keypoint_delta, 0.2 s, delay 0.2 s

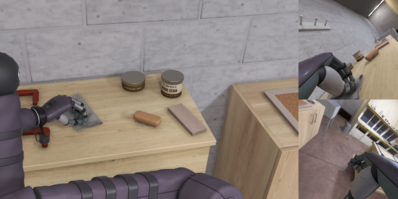R 219 661 371, 0 100 0, 100 0 0, 114, tips 15 -24 137, 21 109 141, 4 109 141, -13 110 136, -28 111 118. L -190 788 972, 47 75 46, -54 66 -53, 0, tips 14 -39 139, 21 -47 142, 4 -43 141, -13 -43 136, -27 -45 121. Camera 1725, 3 58 81, 100 -4 0

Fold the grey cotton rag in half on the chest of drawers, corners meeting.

R500500500500500500500500500 L498505496500497504499496505t504484494i498511494m501505497r500500500l500499500
